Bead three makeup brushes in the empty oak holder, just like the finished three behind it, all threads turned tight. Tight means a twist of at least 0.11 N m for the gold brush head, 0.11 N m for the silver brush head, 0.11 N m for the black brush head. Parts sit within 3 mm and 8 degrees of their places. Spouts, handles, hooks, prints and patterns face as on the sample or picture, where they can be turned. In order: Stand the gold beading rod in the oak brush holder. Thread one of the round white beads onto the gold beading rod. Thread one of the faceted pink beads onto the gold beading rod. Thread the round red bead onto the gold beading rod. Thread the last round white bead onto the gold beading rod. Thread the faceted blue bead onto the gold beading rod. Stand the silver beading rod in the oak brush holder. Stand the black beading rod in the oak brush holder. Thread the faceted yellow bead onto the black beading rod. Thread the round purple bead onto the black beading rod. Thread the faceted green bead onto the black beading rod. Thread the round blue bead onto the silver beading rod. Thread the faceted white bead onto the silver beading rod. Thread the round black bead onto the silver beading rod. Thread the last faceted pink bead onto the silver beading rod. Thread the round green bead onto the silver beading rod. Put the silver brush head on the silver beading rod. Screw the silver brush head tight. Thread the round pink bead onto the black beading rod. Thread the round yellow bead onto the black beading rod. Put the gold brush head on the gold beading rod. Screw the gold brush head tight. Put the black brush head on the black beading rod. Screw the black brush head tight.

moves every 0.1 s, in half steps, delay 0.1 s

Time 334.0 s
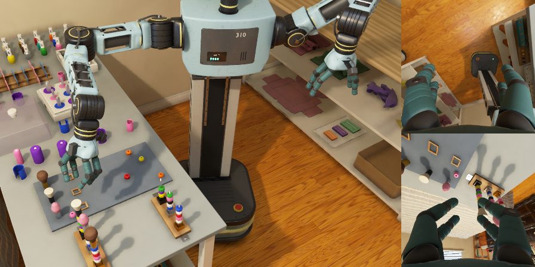C543 R417723439481591463589500455033t519475631i519525631m481525631r481475631e408669534 L604680498500600501401500490112t519566631i519434631m481434631r481566631e638629567

R438526500498454502500
R444532500500454500500
R452538501500454500500
R458544501500454500500
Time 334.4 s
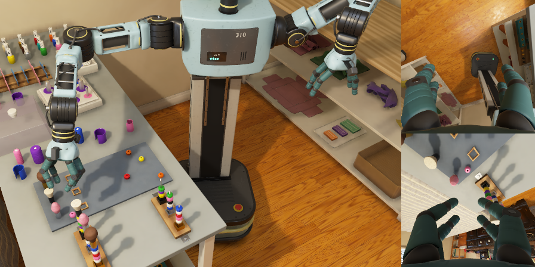C543 R405727439492591458598500482033t519475631i519525631m481525631r481475631e406671538 L604680498500600501401500490112t519566631i519434631m481434631r481566631e638629567

R462550501498454502500
R468556503498454502500
R474564503498454502500e511514472
R480570503500454502500e517516462
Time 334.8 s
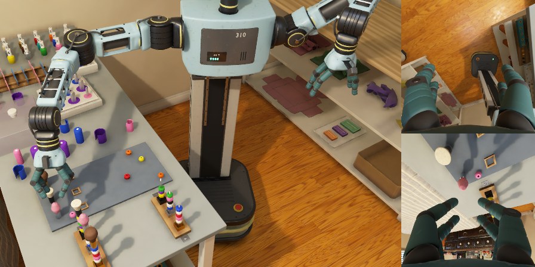C543 R398736439505591458599500511033t519475631i519525631m481525631r481475631e407674537 L604680498500600501401500490112t519566631i519434631m481434631r481566631e638629567

R486576504500454502500
R490578504500456500500
R496576504498458500500
R500560504498468500500
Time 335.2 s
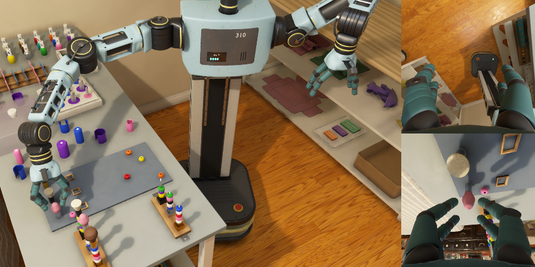C543 R395750439516591461592500538033t519475631i519525631m481525631r481475631e411678530 L604680498500600501401500490112t519566631i519434631m481434631r481566631e638629567

R502536502
R502512502500492502500
hold
hold
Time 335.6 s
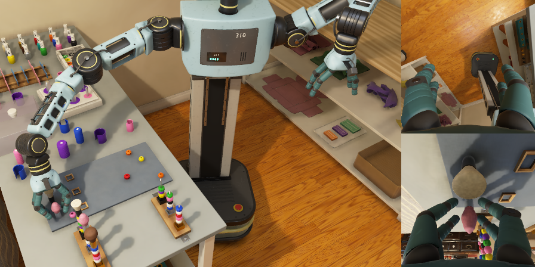C543 R395759439522590463586500551033t519475631i519525631m481525631r481475631e415684525 L604680498500600501401500490112t519566631i519434631m481434631r481566631e638629567

hold
hold
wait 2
R504498502
hold
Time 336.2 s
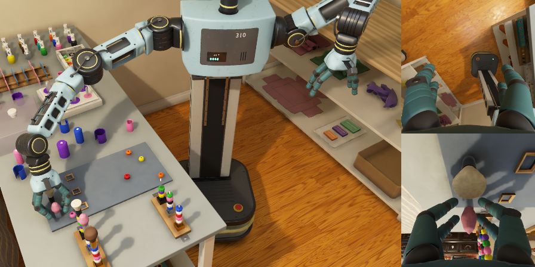C543 R395758439522591464586500552033t519475631i519525631m481525631r481475631e415683525 L604680498500600501401500490112t519566631i519434631m481434631r481566631e638629567

hold
hold
R506498496t500502500i500498500m500498500r500502500
R512502490t500505498i500492498m500493498r500508498
R514504486t500501500i500498500m500499500r500502500
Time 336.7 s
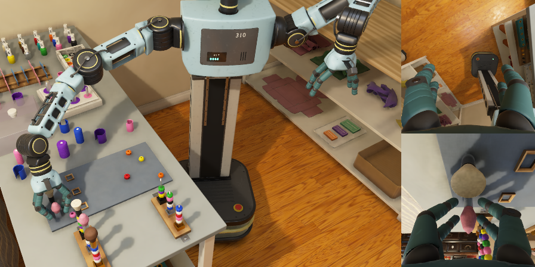C543 R396759438522591464586500552031t519476631i519524631m481524631r481476631e415684524 L604680498500600501401500490112t519566631i519434631m481434631r481566631e638629567

R514504486t500504500i500494499m500494499r500506499
R510502490i500497501m500497501r500503501
R506500496t500507501i500496501m500492501r500504501
R502500500t500504501i500496501m500497501r500504501
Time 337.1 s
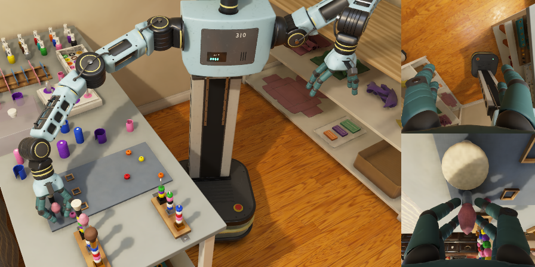C543 R398760436522591464586500552021t519481631i519518631m481519631r481482631e417685522 L604680498500600501401500490112t519566631i519434631m481434631r481566631e638629567

Rt500505500i500495500m500496500r500505500
Rt500503499i500495499m500496499r500505499
Rt500506498i500491497m500491497r500508497
Rt500508497i500488495m500489496r500511496
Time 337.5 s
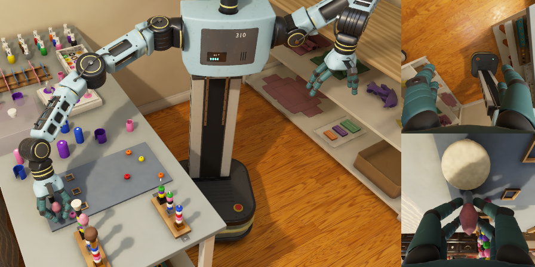C543 R398760436522591464586500552014t519485631i519515631m481513631r481487631e418685521 L604680498500600501401500490112t519566631i519434631m481434631r481566631e638629567

R502494502r500508496
R504476504t500508497i500488496m500494498r500506498
R510456504
R540444509
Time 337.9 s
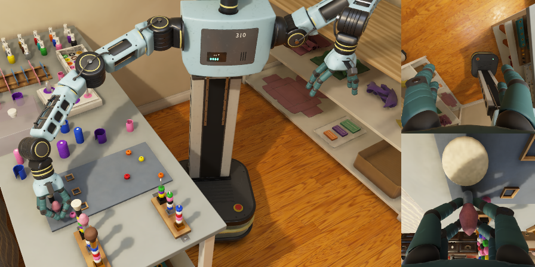C543 R398758436522591464586500552012t519486631i519514631m481506628r481494628e417684522 L604680498500600501401500490112t519566631i519434631m481434631r481566631e638629567

R574444514i500488495r500504498e463452547
R602448519
R616452519
R620456519
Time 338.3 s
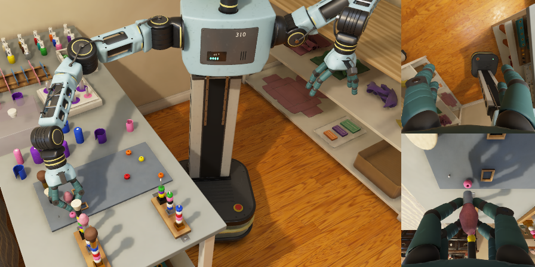C543 R411748438521591463586501551012t519486631i519514631m481506629r481494629e411677530 L604680498500600501401500490112t519566631i519434631m481434631r481566631e638629567

R620458519
R620458519
R620456519
R620456519500500498500e504482492 Le498500498
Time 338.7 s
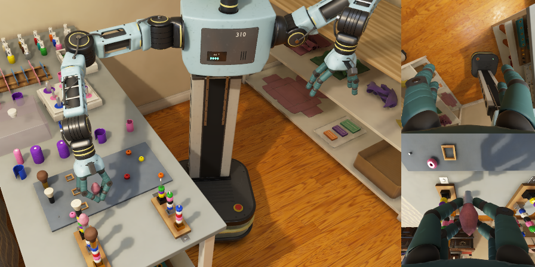C543 R432741440521591463586501551012t519486631i519514631m481506629r481494628e408674534 L604680498500600501401500490112t519566631i519434631m481434631r481566631e638629567

R620456519
R620456519
R620456519
R618456519
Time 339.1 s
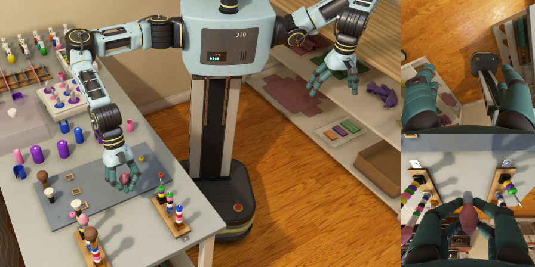C543 R453733443521590463586501551012t519486631i519514631m481506629r481494628e409671533 L604680498500600501401500490112t519566631i519434631m481434631r481566631e638629567

R618458517e529478457
R616466505e539474447
R610476493e550472439
R587492476e552486439
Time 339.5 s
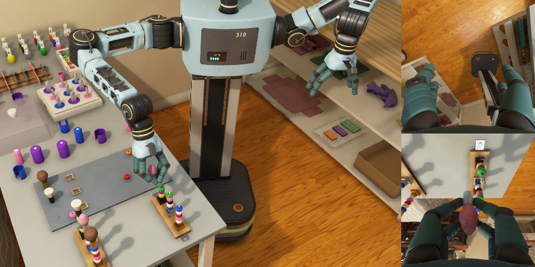C543 R474727445521591463586501551012t519486631i519514631m481506629r481494628e414667526 L604680498500600501401500490112t519566631i519434631m481434631r481566631e638629567

R561504468e545492451
R533508475e531502467
R512506486e516500484
Re504500496
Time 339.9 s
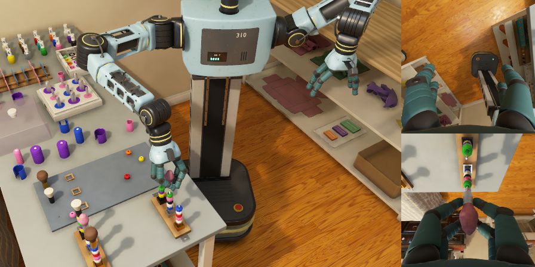C543 R485727440521591464586500551012t519486631i519514631m481506629r481494628e422665516 L605680498500600501401500490112t519566631i519434631m481434631r481566631e638629567

hold
hold
R500498502
hold
R500500502
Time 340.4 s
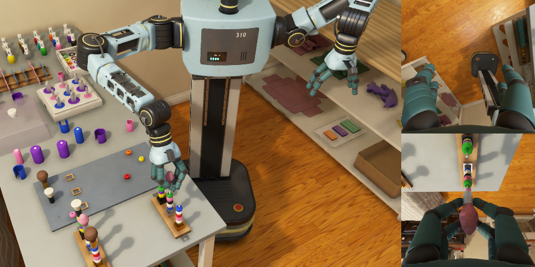C543 R485727440522590463586500551012t519486631i519514631m481506629r481494628e422665516 L604680498500600501401500490112t519566631i519434631m481434631r481566631e638629567

R500510502504500498500
R498520500508500498500
R498526500508500498500
R498524500t500506498i500491497m500497499r500503499
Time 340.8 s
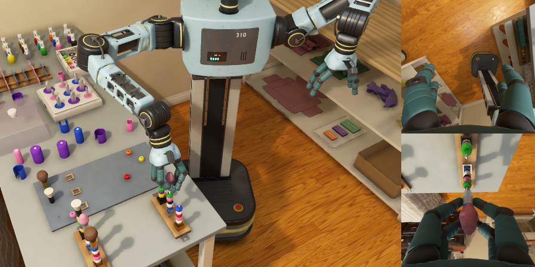C543 R485729440522591465586498551012t519486631i519514631m481506629r481494628e423665515 L604680498500600501401500490112t519566631i519434631m481434631r481566631e638629567

R500516502t500502500i500497499m500499500r500501500
R500508502t500499500i500501500m500501500r500499500
Rt500497500i500503500m500503500r500497500
Rt500495500i500505500m500505500r500495500
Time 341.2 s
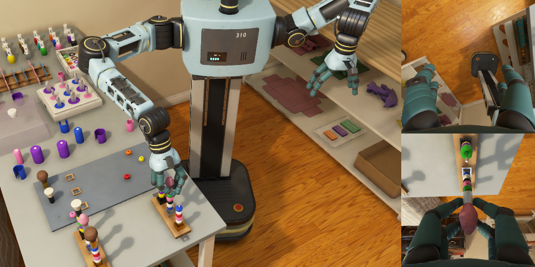C543 R485732439523592467586497551014t519485631i519515631m481507629r481493629e423667515 L604680498500600501401500490112t519566631i519434631m481434631r481566631e638629567

Rt500492499i500508499m500512501r500489501
Rt500495500i500505500m500512502r500488502
hold
Rm500505501r500494501
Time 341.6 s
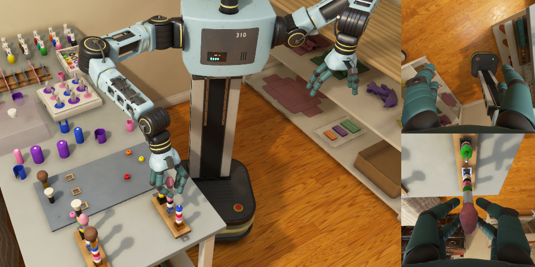C543 R485733439523592467586497551028t519478631i519522631m481517630r481484630e423667515 L604680498500600501401500490112t519566631i519434631m481434631r481566631e638629567

hold
R498500502m500502500
hold
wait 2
R492494516512500508500t500497500i500503500m500503500r500496500
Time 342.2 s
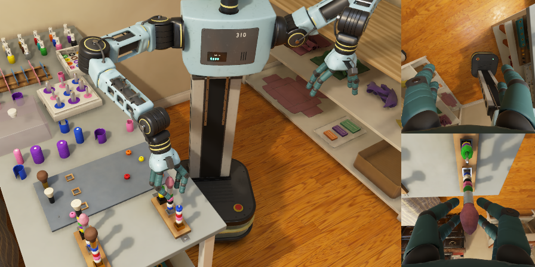C543 R485733439523592467586497551029t519477631i519523631m481522631r481478631e423667515 L604680498500600501401500490112t519566631i519434631m481434631r481566631e638629567

R485490526524500517500
R485482528533498523500
R491480522535498527500
R500478506537500527500
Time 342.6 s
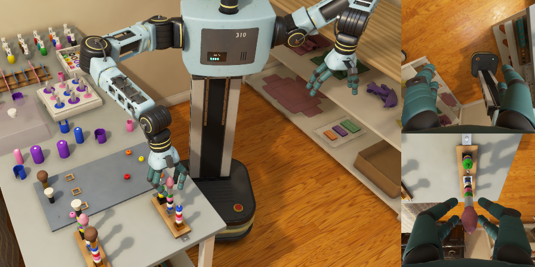C543 R483731443515596478586498551034t519475631i519525631m481525631r481475631e425665513 L604680498500600501401500490112t519566631i519434631m481434631r481566631e638629567

R506476494533500525500
R508482492524500517500
R506490498
R502496502
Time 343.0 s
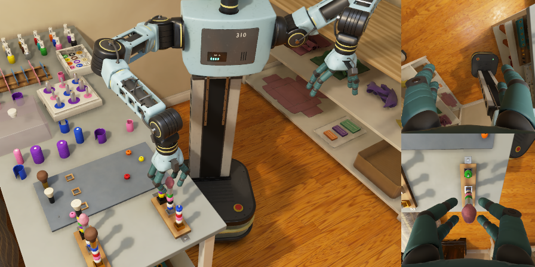C543 R483728443501600498586500551035t519474631i519526631m481525631r481474631e437663506 L605680498500600501401500490112t519566631i519434631m481434631r481566631e638629567

hold
hold
R500498502500458500500t500505500i500494500m500496500r500504500e504498498
R500500502500414500500
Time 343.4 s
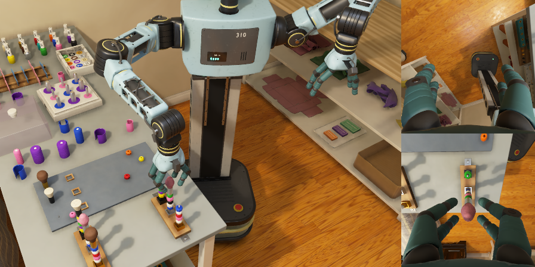C543 R483727443500600500586500551035t519474631i519526631m481525631r481474631e438663505 L604680499500600501401500490112t519566631i519434631m481434631r481566631e638629567

R500498502500384500500t500505500m500496500r500504500
R498500502500378500500t500503500i500497500m500496500r500504500e502506498
R498500502500378500500t500504499i500494498m500495499r500505499
R498500502500378500500t500505500i500495500m500496500r500504500
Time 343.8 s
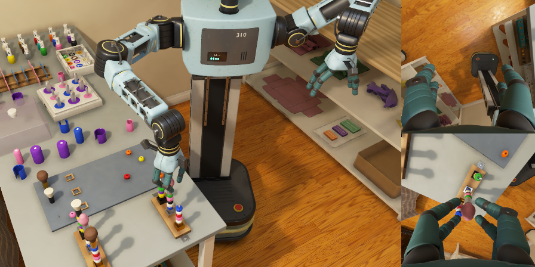C543 R483727443500600500541500591024t519480631i519520631m481521631r481479631e438663505 L604680498500600501401500490112t519566631i519434631m481434631r481566631e638629567

R500498502500376500500t500505500i500495500m500496500r500504500
R500498502498384500500t500504501i500496501m500497501r500503501e502504498
R500500502498420500500t500505500i500496500m500496500r500504500
R498500504500460500500t500506500i500495500m500496500r500504500
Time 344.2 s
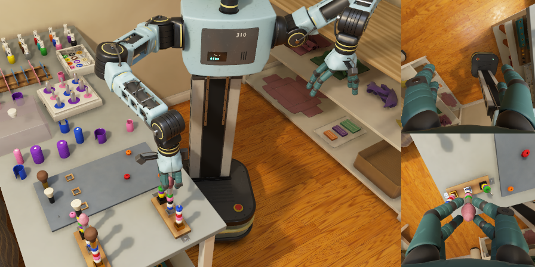C543 R483727443500600500468500595012t519486631i519514631m481516631r481483631e438665505 L604680498500600501401500490112t519566631i519434631m481434631r481566631e638629567

R498502504500488500500t500506500i500495500m500495500r500505500
R498502502500506500500t500506500i500495500m500496500r500504500
R500502502500546500500t500505500i500495500m500496500r500504500
R500500502500590500500i500495500m500495500r500504500
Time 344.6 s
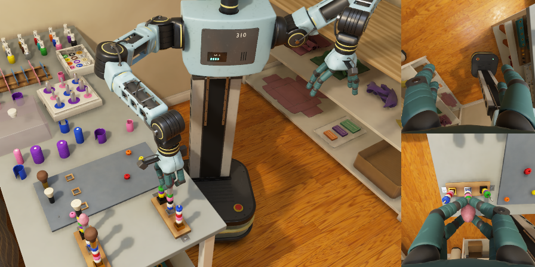C543 R483728443500600500452500588000t519493631i519509631m481511631r481488631e438665505 L604680498500600501401500490112t519566631i519434631m481434631r481566631e638629567

R500500502500622500500r500504500e504492500
R498498502500632500500m500501500r500504500
R500498502500634500500m500502500r500505500
R500498502500634500500t500505497i500492497m500494498r500504498e504492500
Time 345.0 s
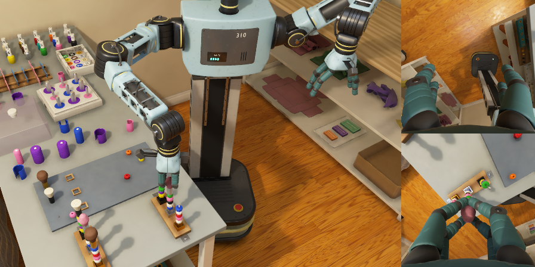C543 R483728443500600500515500599000t519494632i519507632m481508631r481492631e438664505 L604680498500600501401500490112t519566631i519434631m481434631r481566631e638629567

R500498502500634500500t500509496i500488494m500488496r500507496
R500498502500634500500t500511495i500484492m500485494r500510494
R500498502500634500500e506492498
R500498502500634500500
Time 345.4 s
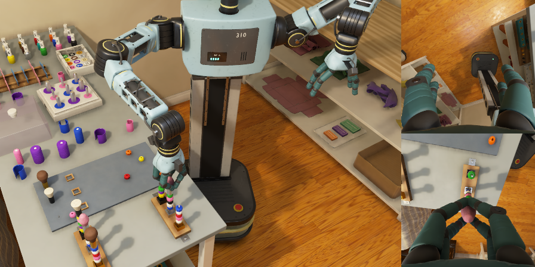C543 R483728443500600500583500556000t519495632i519506632m481506631r481494630e438663505 L604680498500600501401500490112t519566631i519434631m481434631r481566631e638629567

R498498502500634500500
R498498504500634500500e506492498
R498498504500634500500
R500498504500634500500
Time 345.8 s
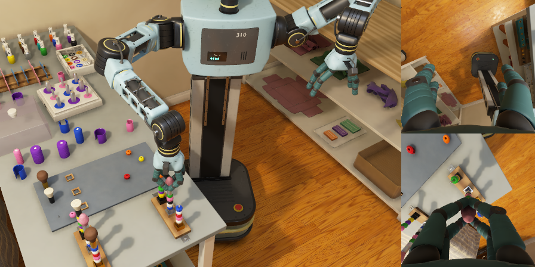C543 R483728443500600500597500476000t519495631i519506632m481506631r481494630e439661505 L604680498500600501401500490112t519566631i519434631m481434631r481566631e638629567

R500498502500634500500e508490498
R500498502500634500500
R500498502500634500500
R498498502500634500500e508488500
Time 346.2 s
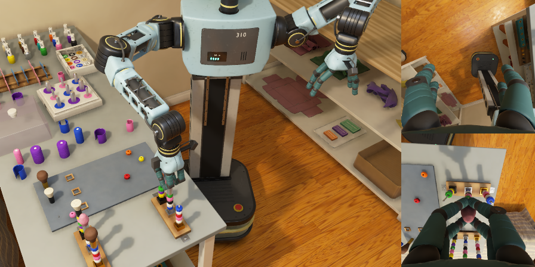C543 R483728443500600500547500412000t519495631i519506632m481506631r481494630e439660505 L604680498500600501401500490112t519566631i519434631m481434631r481566631e638629567

R498498502500634500500
R500498502500634500500
R500498502500634500500e508488500
R500498502498634500500
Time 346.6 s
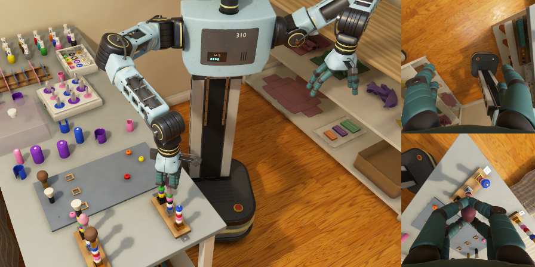C543 R483728443500600501467501406000t519495631i519506632m481506631r481494630e440658505 L604680498500600501401500490112t519566631i519434631m481434631r481566631e638629567

R498498502498634500500
R500498504500634500500
R498498502500636500500
R500498502500636500500
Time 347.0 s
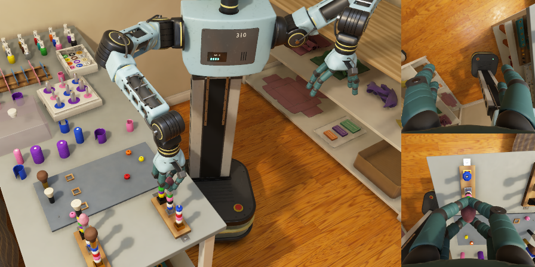C543 R483728443500600500408500461000t519495631i519506632m481506631r481494630e441656505 L604680498500600501401500490112t519566631i519434631m481434631r481566631e638629567

R500498502500634500500
R500498504500626500500t500509495r500510495
R500498504500588500500t500504497i500492495m500494496r500505497
R500498502500544500500t500494499i500504498m500505499r500494500
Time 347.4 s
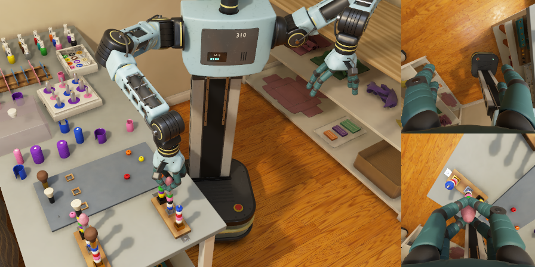C543 R483728443501600500409500542000t519495631i519506632m481506631r481494630e441655505 L604680498500600501401500490112t519566631i519434631m481434631r481566631e638629567

Rt500487500i500512500m500512501r500488501
Rt500488500i500512500m500512501r500488501
Ri500510501m500509501
Ri500505500
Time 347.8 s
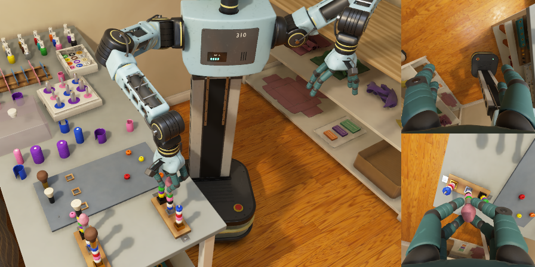C543 R483728443501600500419500558014t519484631i519514631m481515631r481485631e441655505 L604680498500600501401500490112t519566631i519434631m481434631r481566631e638629567

hold
hold
hold
R498498504500454500500
R498498502500408500500e500508498
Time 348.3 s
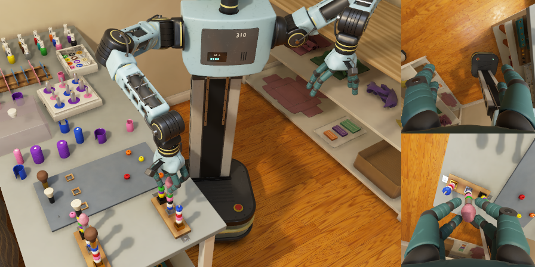C543 R483728443501600500419500558022t519481631i519519631m481519631r481481631e441655505 L604680498500600501401500490112t519566631i519434631m481434631r481566631e638629567

R498500502500376500500
R500500502500370500500
R500500504500368500500e498512498
R500498502500368500500
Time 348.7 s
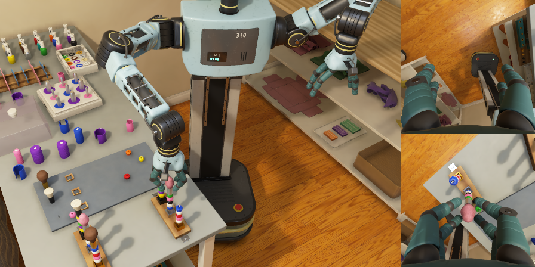C543 R483728443500600501400500497022t519481631i519519631m481519631r481481631e441657505 L604680498500600501401500490112t519566631i519434631m481434631r481566631e638629567

R498498502500368500500
R498498502500368500500e498510498
R498500502500366500500
R500500504500366500500
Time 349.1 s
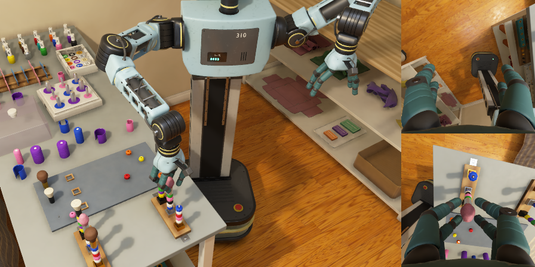C543 R483728443500600501434500425022t519481631i519519631m481519631r481481631e440659505 L604680498500600501401500490112t519566631i519434631m481434631r481566631e638629567

R500500504500368500500e498512498
R500498502500368500500
R500498502500368500500e500504500
R498498502500368500500
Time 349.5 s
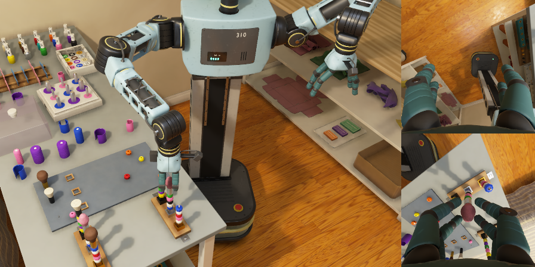C543 R483728443499600500500500400022t519481631i519519631m481519631r481481631e439660505 L604680498500600501401500490112t519566631i519434631m481434631r481566631e638629567

R498498502500368500500
R500500502500366500500e500510498
R500500502500366500500
R500500502500366500500
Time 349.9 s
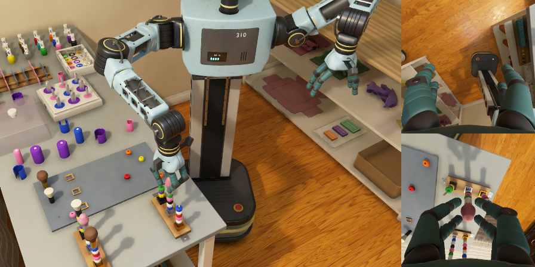C543 R483728443500600499580500440022t519481631i519519631m481519631r481481631e438662505 L604680498500600501401500490112t519566631i519434631m481434631r481566631e638629567

R500498502500368500500e502504498
R500498502500368500500
R500498502500368500500
R498500502500368500500
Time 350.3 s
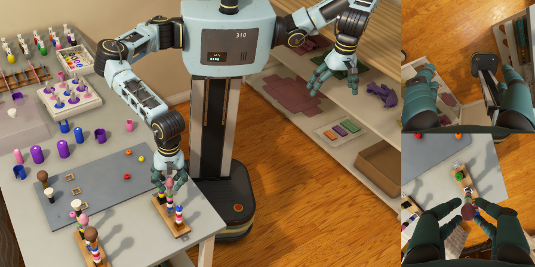C543 R483728443500600499600500509022t519481631i519519631m481519631r481481631e438663505 L604680498500600501401500490112t519566631i519434631m481434631r481566631e638629567

R498500502500368500500e502506498
R498498502500368500500
R500498504500366500500
R500498504498366500500t500504500i500495500m500495500r500505500e502506496
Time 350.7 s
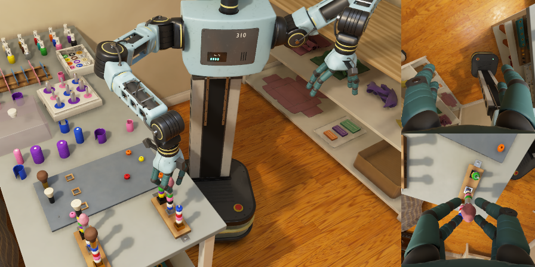C543 R483728443501600500553500585022t519481631i519519631m481519631r481481631e438664505 L604680498500600501401500490112t519566631i519434631m481434631r481566631e638629567

R500500502498368500500
R500500502498376500500t500504500i500495500m500495500r500505500
R498500502500414500500t500504500i500495500m500495500r500505500
R498500502500456500500t500504500i500495500m500495500r500505500
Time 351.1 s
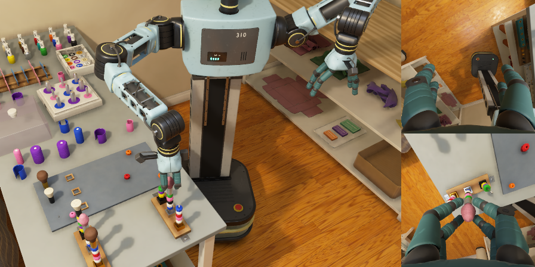C543 R483728443501600500484500599015t519485631i519515631m481515631r481485631e437666505 L604680498500600501401500490112t519566631i519434631m481434631r481566631e638629567

Rt500504500i500495500m500495500r500505500
R500500504500506500500t500504500i500495500m500495500r500505500
R500500504500546500500t500504500i500495500m500495500r500505500e504494498
R500498504500590500500t500504500i500495500m500495500r500505500
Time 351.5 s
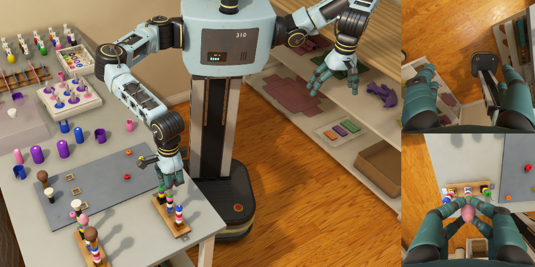C543 R483728443501600500457500590003t519490631i519509631m481509631r481491631e437666505 L604680498500600501401500490112t519566631i519434631m481434631r481566631e638629567

R500498502500620500500t500504500
R498498502500632500500t500502499i500496498m500495498r500504498e504494498
R498498502500634500500t500506497i500490495m500489495r500510495
R500498502500634500500t500509496i500486493m500484492r500514493e506490498
